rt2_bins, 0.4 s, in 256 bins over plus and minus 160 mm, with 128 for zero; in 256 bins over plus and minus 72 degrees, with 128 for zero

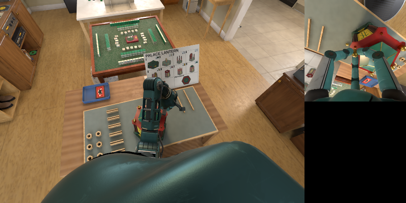R 346 -327 225, 0 0 -100, 37 93 0, 12, tips 0 -15 151, 12 7 152, -13 8 152. Base. Head -37 57. Camera 86 -42 893, 43 -33 -84, -60 -80 0

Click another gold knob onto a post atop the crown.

0 128 128 113 128 128 128 254 128 128 128 128 128 128 128 128 128 128 128 128 128 128
